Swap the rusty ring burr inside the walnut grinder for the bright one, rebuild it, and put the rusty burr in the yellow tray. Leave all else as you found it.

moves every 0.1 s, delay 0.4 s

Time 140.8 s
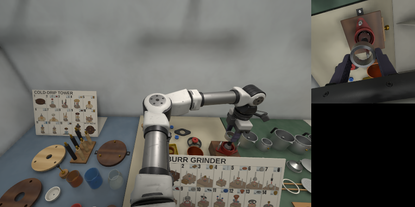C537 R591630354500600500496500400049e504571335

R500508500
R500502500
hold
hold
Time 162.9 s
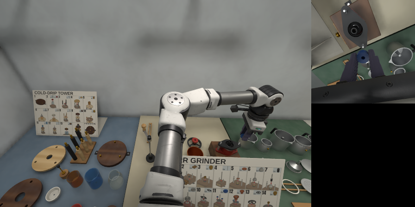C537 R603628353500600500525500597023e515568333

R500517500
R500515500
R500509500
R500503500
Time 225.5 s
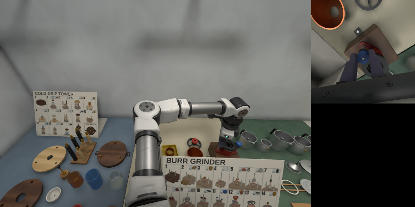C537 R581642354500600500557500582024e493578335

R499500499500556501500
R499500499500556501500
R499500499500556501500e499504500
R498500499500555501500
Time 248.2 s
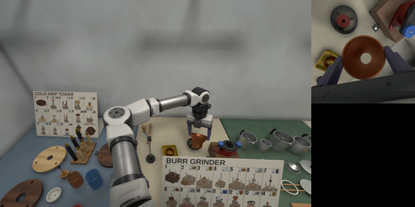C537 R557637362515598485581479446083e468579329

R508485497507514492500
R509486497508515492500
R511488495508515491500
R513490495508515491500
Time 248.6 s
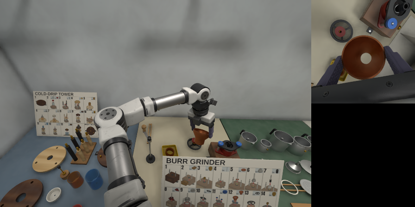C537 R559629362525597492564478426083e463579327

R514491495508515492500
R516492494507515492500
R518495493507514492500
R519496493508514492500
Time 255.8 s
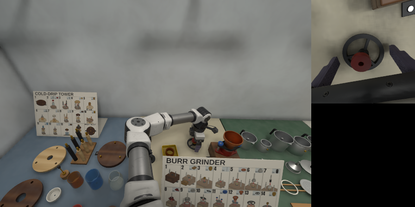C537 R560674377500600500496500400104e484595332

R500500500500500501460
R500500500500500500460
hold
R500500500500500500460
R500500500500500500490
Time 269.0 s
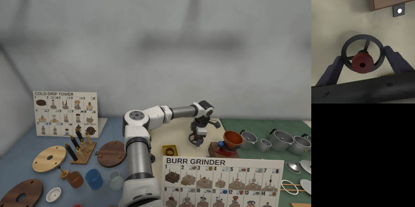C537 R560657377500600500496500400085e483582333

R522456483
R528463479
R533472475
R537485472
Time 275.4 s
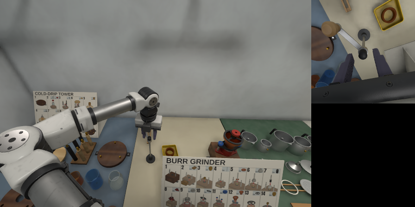C537 R493632354500600500598500483040e427567293

hold
hold
hold
hold
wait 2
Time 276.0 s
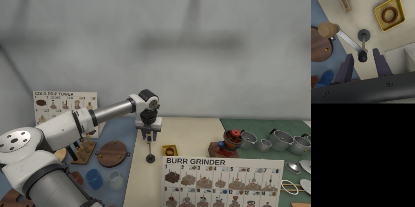C537 R493633354500600500598500483033e427567293

hold
R500488500
R500476500500501500500
R501469499500505500500
R504467499500509500500
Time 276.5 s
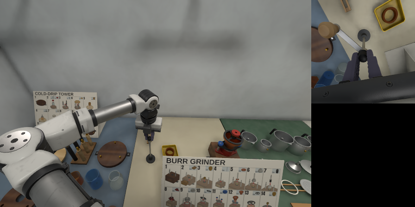C537 R493633354500600500598500483017e427567293

R510465500500514500500
R516464500500517500500
R522465500500518500500
R527468500500519500500
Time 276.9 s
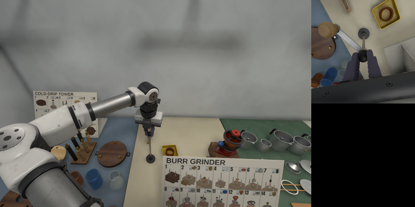C537 R494621354501600500597499476017e428561293

R531471499500519500500
R533473499501519500500
R535475499501519500500
R536477500500519500500
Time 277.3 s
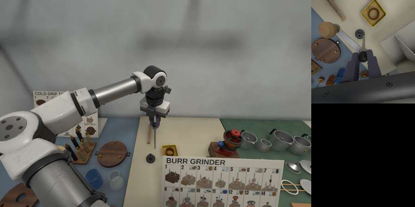C537 R502606354501600500587500451017e433555298

R538479500500519500500
R538480499500519500500
R538481499500519499500
R539482499500518499500
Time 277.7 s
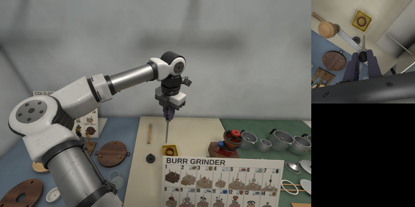C537 R517595354500600500569500428017e442551306

R539484499501518500500
R540485499501519500500
R540485499501519499500
R540486499500519499500
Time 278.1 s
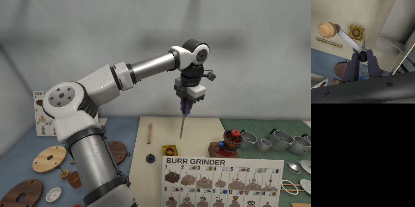C537 R534587354501600500546499411017e455548315

R540487499500519500500
R541488499501519500500
R541489499501518499500
R541489499501518499500
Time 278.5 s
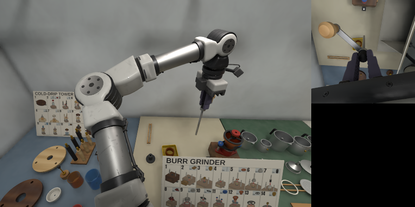C537 R551581353502600500519500402017e470545322

R541490500501519500500
R541492499501519500500
R540495499500519500500
R536497499500518499500
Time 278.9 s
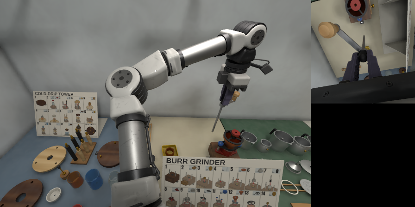C537 R569576353502600500491500400017e487544326

R529500499501518499500
R521503500501518500500
R512506500500514500500
R505507500500510499500
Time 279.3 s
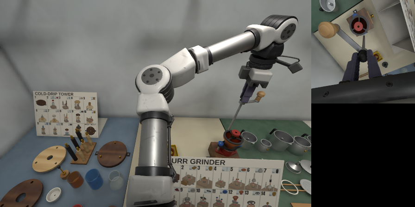C537 R586574353502600499463500407017e504544328

R501505500
R499501500
hold
hold
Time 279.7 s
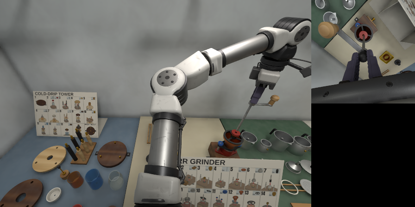C537 R592576353502600500444501417017e510546328

R500504500
R500509501
R499509501
R499507500
R499507500
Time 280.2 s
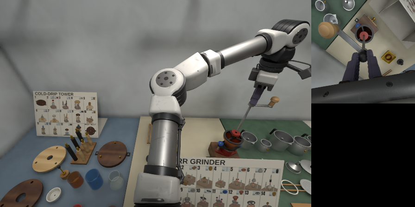C537 R592576353503600500443501418017e509547328

R499507500
hold
R500501500
hold
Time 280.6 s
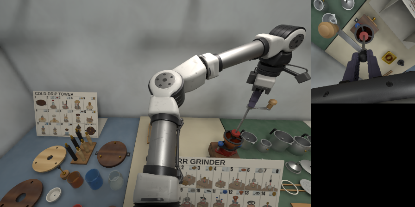C537 R592580353503600500443501418017e508549329

hold
hold
R500512500
R499524500
R499530501
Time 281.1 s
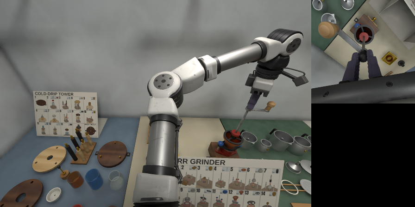C537 R592582353503600500443501418017e508549329

R500529501
R500524500
R500518500
R500509500
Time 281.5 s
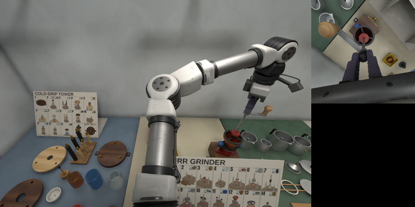C537 R592591353503600500443501418017e506553331

hold
hold
hold
R500508500
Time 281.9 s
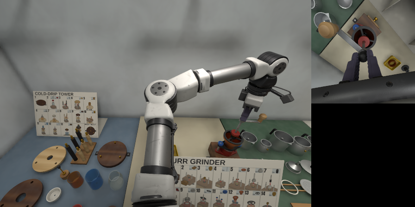C537 R592599353503600500443501418017e505557332

R500515499
R500517500
R500513500
R500507500
hold
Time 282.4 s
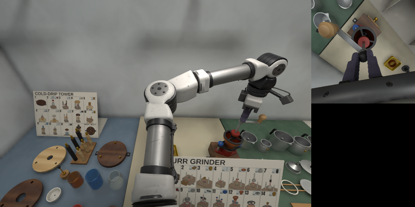C537 R592601353503600500443501418017e504559333

hold
hold
R500507499
R501515500e499509502
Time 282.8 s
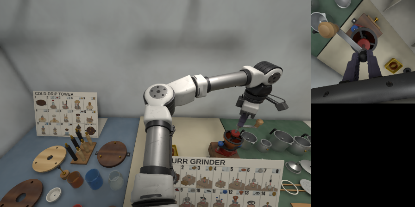C537 R592606353503600500443501418017e504561333

R501516500e499510502
R500513500e500509502
R500508500
R500502500
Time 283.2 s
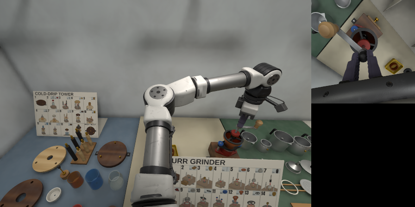C537 R592609353503600500443501418017e504563334

hold
hold
R500507500
R500514500
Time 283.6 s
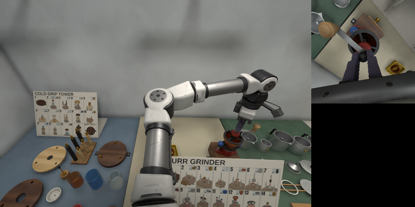C537 R592613353503600500443501418017e503565334

R500511500
R500503500500500500500
hold
hold
R500502500500500500523
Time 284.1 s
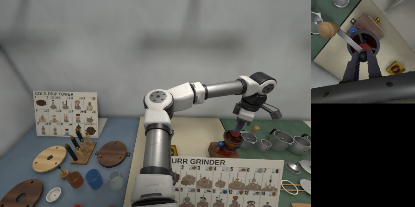C537 R592616353503600500443501418017e503567334

hold
hold
hold
hold
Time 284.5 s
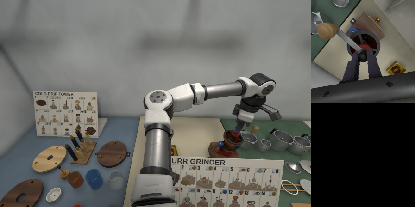C537 R592616353503600500443502418017e503567334

hold
hold
hold
R500489500
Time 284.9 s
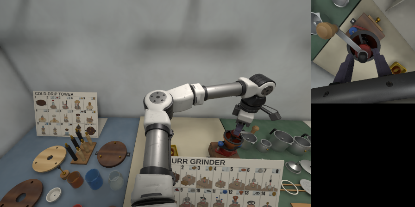C537 R592617353503600500443501418040e503567334

R500477500
R500469497
R500467493500500500540
R500471484500500500540
R499477474500500501540
R498483462500500500540
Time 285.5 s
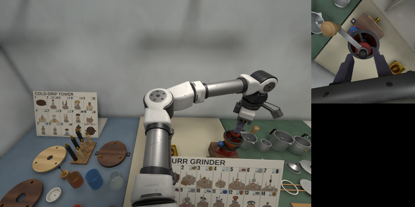C537 R592610353503600500443502418040e504563333

R498488454500500500540
R498492453499500500537
R498494455
R499495465
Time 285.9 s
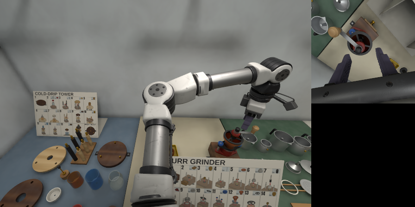C537 R592599344502600500443502418066e503557332

R499497477
R500499489
hold
hold
